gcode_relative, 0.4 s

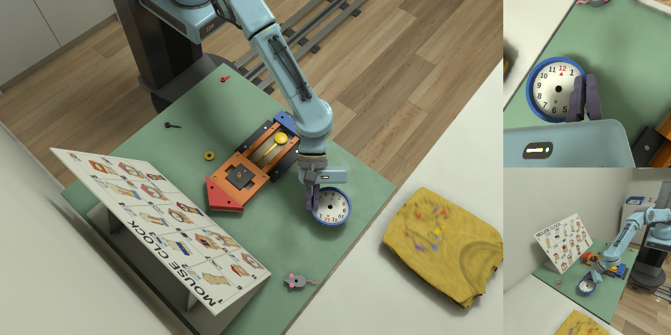R 812 -338 806, 53 -57 -63, -73 -68 0, 4. Base. Camera 917 -676 1610, -30 35 -89, 74 67 1

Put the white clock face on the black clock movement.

G91 G1 X-82.6 Y-24.0 Z25.1 A-0.6 B-0.3 C-9.0 S0.0
